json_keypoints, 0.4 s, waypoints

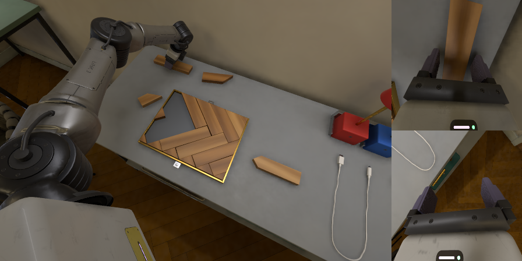R 415 -385 166, 48 -7 -88, -16 -99 0, 94. L 489 697 31, -21 33 -92, 85 53 0, 66. Base. Head 56 63. Camera 195 52 651, 25 37 -89, 83 -56 0
{"right": {"points": [358.1, -375.8, 270.9, 424.5, -328.5, 166.0, 405.9, -440.9, 165.5]}, "left": {"points": [514.4, 657.7, 141.1, 525.9, 720.0, 30.5, 452.8, 674.6, 30.7]}, "base": [0.0, 0.0, 0.000], "head": [0.974, 1.106]}

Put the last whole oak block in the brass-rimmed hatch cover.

{"right": {"points": [358.1, -375.8, 270.9, 424.5, -328.5, 166.0, 405.9, -441.0, 165.5]}, "left": {"points": [514.3, 657.7, 141.2, 515.2, 713.4, 30.7, 463.4, 681.2, 30.9]}, "base": [0.1, 0.1, 0.000]}
